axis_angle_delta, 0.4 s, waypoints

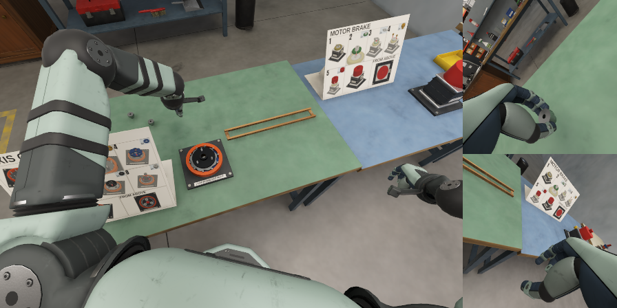R 421 -382 172, 1 0 -100, 98 -18 1, 20, tips 12 16 104, 13 62 105, 5 36 62, -8 34 55. L 603 322 109, 0 0 -100, -80 -61 0, 18, tips 13 -24 104, 20 -55 106, 6 -55 105, -9 -36 47. Base. Head 12 60. Camera 120 13 717, 49 10 -87, 21 -98 0

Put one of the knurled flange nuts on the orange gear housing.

right position: 0.0 0.0 0.0; gripper: 2.1; thumb: 0.0 0.0 0.0; index: 0.0 -0.1 0.0; middle: 0.0 0.0 0.0; ring: 0.0 0.0 0.0
left position: -13.4 -9.2 -0.2; rotation: -0.03 0.11 0.99 1.9; gripper: 0.3; thumb: 0.0 -1.2 -0.3; index: 0.0 0.6 -0.2; middle: -0.1 0.7 -0.2; ring: 0.0 0.0 0.0
base: 0.0 0.0 0.0
head: -0.1 0.0
